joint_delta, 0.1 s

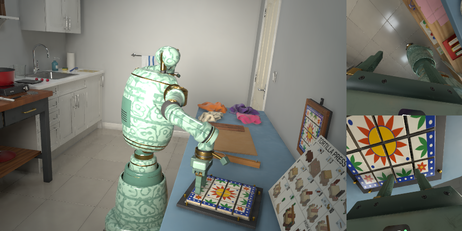R joints 101 128 -95 44 -119 105 -68, -75 -795 43, -1 0 -100, -75 -66 1, 56. L joints 118 86 -80 138 160 -134 106, 320 339 166, 0 0 -100, 0 -100 0, 110. Torso joints 248. Base. Camera -612 -1573 569, 44 86 -26, 90 -44 7

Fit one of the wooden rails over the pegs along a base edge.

R487513528533481523510477 B500500500
